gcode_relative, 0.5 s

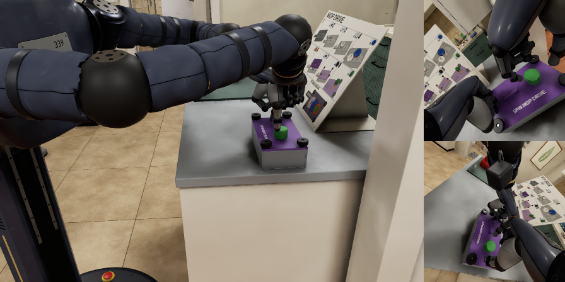R 533 185 985, 0 0 -100, -16 99 0, 29, tips 15 16 124, 15 78 125, 6 43 74, -10 40 66, -21 39 60. L 502 293 945, 2 0 -100, -94 -33 -1, 0, tips 21 -43 80, 18 -45 124, 6 -44 74, -10 -40 66, -22 -39 59. Base. Camera 655 -510 1286, -34 83 -45, 93 35 -4

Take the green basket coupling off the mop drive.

T1 G91 G1 X6.6 Y7.5 Z-0.8 A0.0 B0.0 C0.0 S29.6
T2 G91 G1 X0.2 Y0.1 Z-1.1
T2 M100 (index) 0.0 -0.7 0.9
